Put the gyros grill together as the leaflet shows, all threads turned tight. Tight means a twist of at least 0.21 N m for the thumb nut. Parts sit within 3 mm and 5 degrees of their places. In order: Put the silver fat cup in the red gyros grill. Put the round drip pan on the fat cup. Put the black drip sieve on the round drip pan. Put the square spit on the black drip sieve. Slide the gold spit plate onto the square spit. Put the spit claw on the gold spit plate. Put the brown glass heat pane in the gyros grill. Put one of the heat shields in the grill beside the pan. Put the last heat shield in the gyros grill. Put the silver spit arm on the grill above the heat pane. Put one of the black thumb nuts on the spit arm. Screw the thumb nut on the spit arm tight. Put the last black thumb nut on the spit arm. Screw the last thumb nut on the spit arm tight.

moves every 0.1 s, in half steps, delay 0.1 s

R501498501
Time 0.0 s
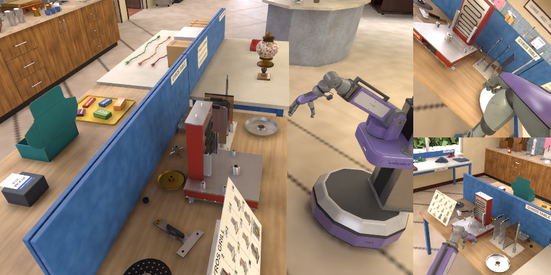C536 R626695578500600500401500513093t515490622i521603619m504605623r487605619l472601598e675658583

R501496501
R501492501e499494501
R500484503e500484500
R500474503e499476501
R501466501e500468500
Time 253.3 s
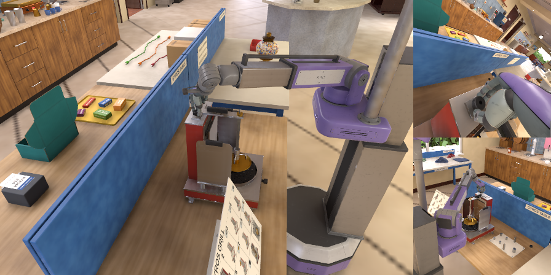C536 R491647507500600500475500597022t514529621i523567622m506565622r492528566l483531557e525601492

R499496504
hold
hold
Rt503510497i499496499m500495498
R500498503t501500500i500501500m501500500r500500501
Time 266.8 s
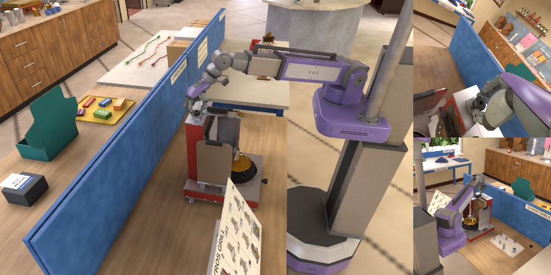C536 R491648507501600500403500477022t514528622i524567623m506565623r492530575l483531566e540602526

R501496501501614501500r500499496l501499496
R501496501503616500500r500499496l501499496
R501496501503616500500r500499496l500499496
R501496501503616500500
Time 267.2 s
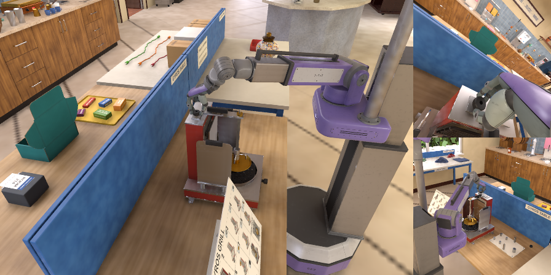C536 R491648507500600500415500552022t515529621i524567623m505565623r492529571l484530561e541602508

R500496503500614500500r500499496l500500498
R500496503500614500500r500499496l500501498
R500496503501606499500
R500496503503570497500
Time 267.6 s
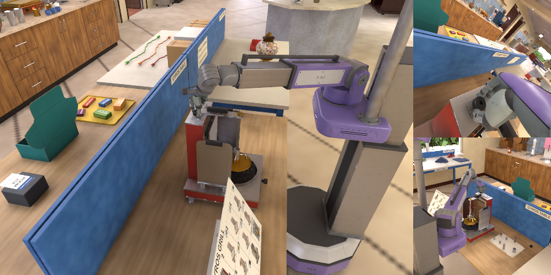C536 R491648507499600499476500597022t514528622i524566623m505565623r492528567l483531558e527601493

R500496503501532499500r500501498
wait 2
Rt502515495i499493498m500492497
R501498501501498499500t501505499i500498500m500497499
R501498501501496499500t500499500i500501500m500501500r500499500
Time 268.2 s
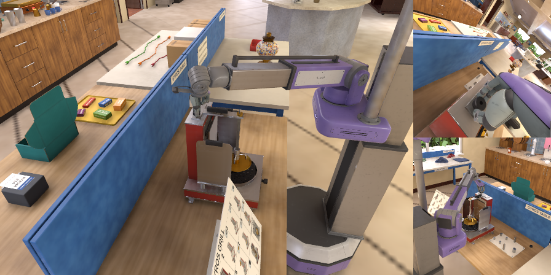C536 R491648507500600500497500600022t514528622i524566623m505565623r492528565l483531557e518601490

R501498501500486500500
R501498501500452500500t500499500i500501500m500501500
R503498503500414500500i500501500m500501500
R503498503500390500500t500497500i500503500m500503500
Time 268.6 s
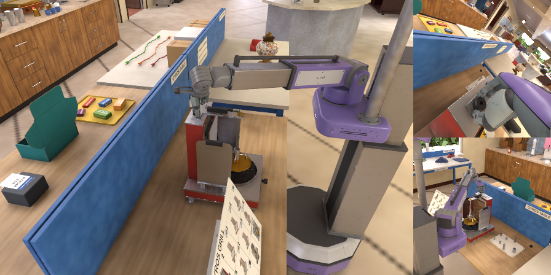C536 R491648507500600500484500599026t514526622i524568623m505567623r492528566l483531557e521601491

R503498503499384501500
R503496503499384501500i500501500
R504496501499384501500i500501500m500502500r500500503l500500505
R504496501499384501500t501500500m501502500r499502507
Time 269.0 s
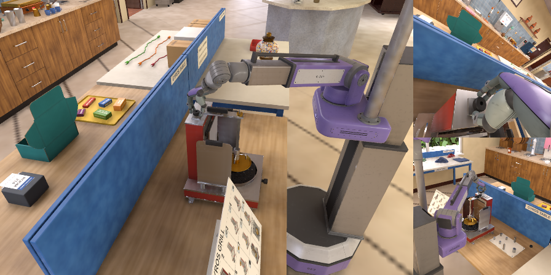C536 R491648507501600501420500560031t514524622i524570623m505570623r492527566l483531557e538602503

R503498503499386501500i500501500l499501509
R501498504499384501500i500501500r499502504l499501506
R500498503499384501500r500501503l500500503
R500496503496384501500r500501503l500501502
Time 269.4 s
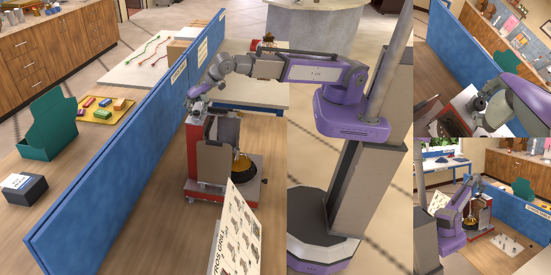C536 R491648507501600502401501486033t515524622i524571623m506572623r491529573l482532565e542602521

R500496503497384500500r500501503l500501502
R500498503497386500500r500501503l500501502
R501498501497390500500l500500504
R501496501496428499500l500500504
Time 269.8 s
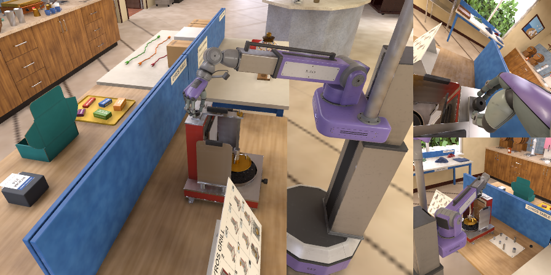C536 R491648507499600501440501420033t515524622i524571623m506572623r491531576l482532567e530602535

R501496501496468499500
R503496503499494499500
R503498503
hold
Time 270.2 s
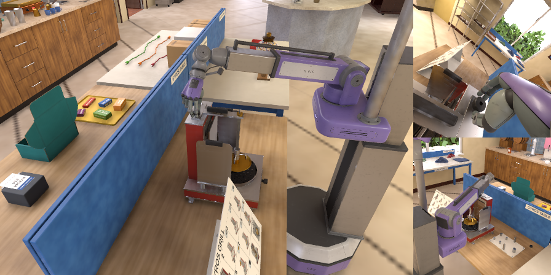C536 R491648507500600500468499405033t515524622i524571623m506572623r492531578l482532570e521602538

Rt500503500i500498500m500496500
R503498503500502500500t500505500i500496500m500494500
R503498503500504500500
Rt500504500i500496500m500494500
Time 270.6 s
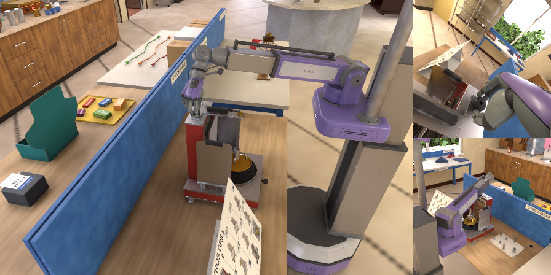C536 R491648507500600500467500406027t515526622i524569623m506568623r492531578l482532570e521602538

R503496500500506500500t500499500i500496500m500499499
R503496500500508500500i500497500
R501498501500532500500t501509498m500495498r500500499l501500500
R503498503500570500500t502517495i499495499m500491497r500499496l501499497
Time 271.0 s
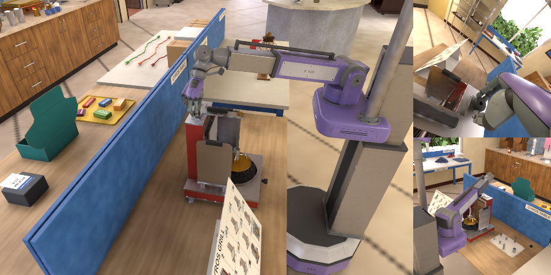C536 R491648507500600500462500407026t514525622i524566623m506567623r492531578l482532570e522602538

R504498501500600500500t502514496i499497499m500493498l502499496
R504498501500612503500t503514496i499495499m500493498r500499496
R503498500500614503500t503516495i499493498m500491497r500499496l502500496
R503498500501612501500t504518494m499490497r500499496l501499496
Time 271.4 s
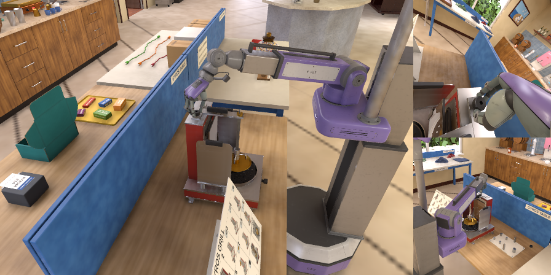C536 R491648507500600500413500451023t514528622i524567623m506566623r492530575l483531566e536602531

R503498500500612500500t504520493i498491498m499489496r500499496
R503496500501614501500t504521493m499489496r500499496l501499496
R503496500501614501500r500499496
R500498500501614501500r500499496l501500497
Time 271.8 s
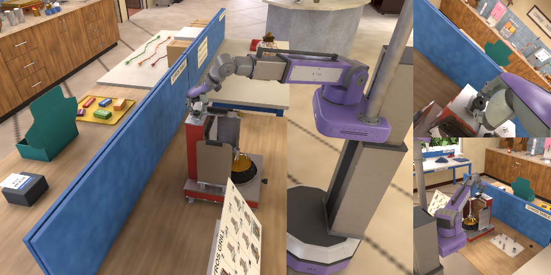C536 R491648507500600500403500525022t514529622i524566623m506565623r492529570l484530561e542602515

R500498500501616501500t504520493i499490498r500499496
R500496500501614499500
R501496501501614499500r500500497l500501499
R500498503501614499500
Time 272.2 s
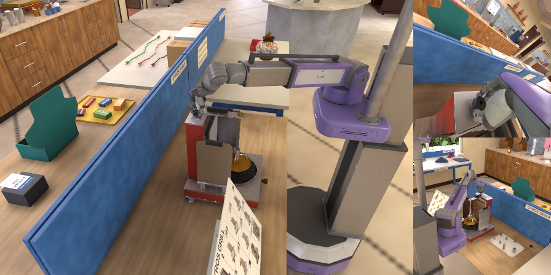C536 R491648507500600499449500586022t514529622i524566623m506565623r492528567l484530559e534602498

R500496503501592499500
R500496503501550499500r500500497l500501499
hold
hold
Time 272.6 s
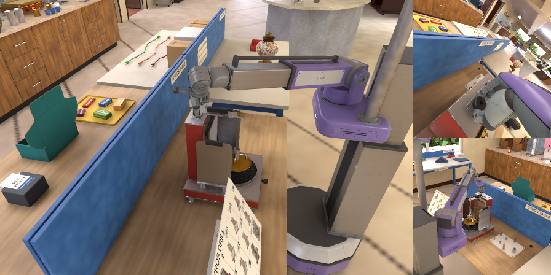C536 R491648507499600500497500600022t514528622i524566623m506565623r492528565l483531557e519601490

R501498501t503516495i499493498m500491497r500501499
R501498501499498499500t501505499i500498500m500497499r500501500
R501498501499496499500t500499500i500501500m500501500r500500501
R501498501500488500500
R501498501500452500500t500499500i500501500m500501500
